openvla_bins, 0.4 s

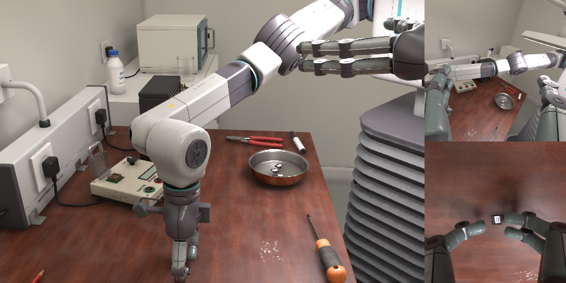R -50 223 699, 0 91 41, 8 -40 91, 24, tips 0 -21 129, 12 20 130, -12 20 130. L 182 -131 506, -47 -30 83, 86 -38 35, 126, tips 0 75 145, 12 -74 147, -12 -74 147. Camera 508, -1 -91 -42

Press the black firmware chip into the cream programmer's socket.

129 127 128 128 128 128 49 128 128 128 128 128 128 128 128 128 128 131 129 128 128 128 255 128 128 128 128 128 128 128 128 128
